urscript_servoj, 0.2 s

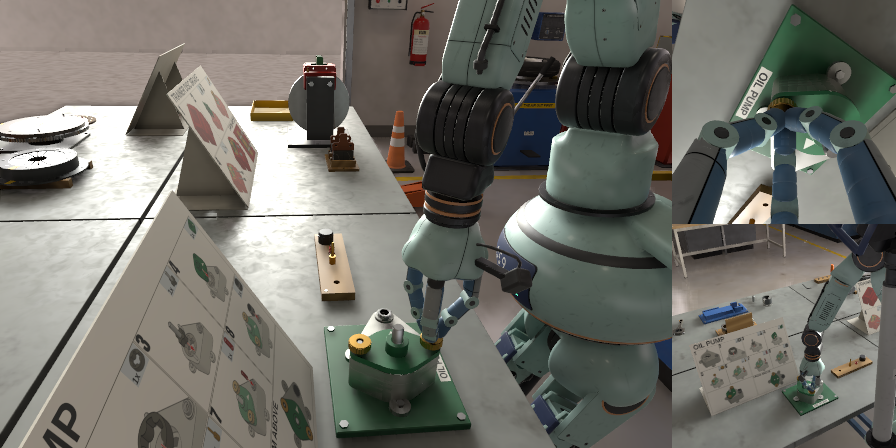R joints -39 23 130 -12 22 45, 270 235 96, 0 0 -100, 100 8 0, 0, tips 0 -6 147, 7 4 147, -6 5 147. Torso joints 292. Base. Camera 416 678 456, -5 -89 -45, -100 4 2
servoj([-0.6869, 0.3928, 2.2733, -0.2021, 0.3870, 0.7920])
rq_move(255)
set_thumb([0.000, -0.006, 0.147])
set_index([0.007, 0.004, 0.147])
set_middle([-0.006, 0.005, 0.147])
set_torso([0.292])
set_base([0.000, 0.000, 0.0000])

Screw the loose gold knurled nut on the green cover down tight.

servoj([-0.6865, 0.3956, 2.2706, -0.1992, 0.3905, 0.3093])
set_thumb([0.000, -0.001, 0.145])
set_index([0.001, 0.001, 0.144])
set_middle([-0.001, 0.002, 0.144])
set_base([0.000, 0.000, -0.0002])
